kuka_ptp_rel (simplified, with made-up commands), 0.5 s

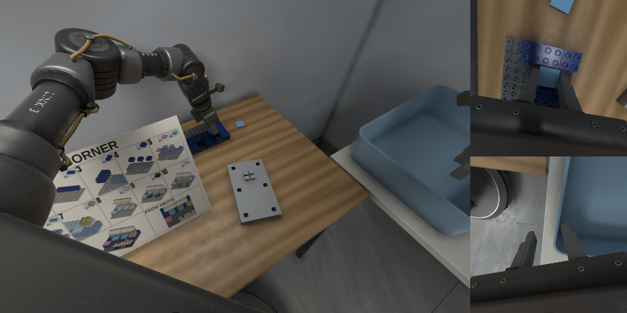R joints 117 40 -122 94 -75 20 -109, 548 -360 242, 0 0 -100, 93 -36 0, 42. L joints 88 28 -116 62 -52 11 -92, 670 289 46, 17 -15 -97, -66 -75 0, 31. Torso joints 716. Base. Head 18 52. Camera 120 22 645, 59 19 -79, 31 -95 0

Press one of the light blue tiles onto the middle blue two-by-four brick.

R: PTP_REL {A1 -0.09, A2 -0.21, A3 -0.05, A4 -0.37, A5 -0.01, A6 0.13, A7 -0.17}
L: PTP_REL {A1 -0.42, A2 -0.36, A3 -0.13, A4 -0.89, A5 0.26, A6 0.31, A7 -0.32}
L: GRIP(0.2)
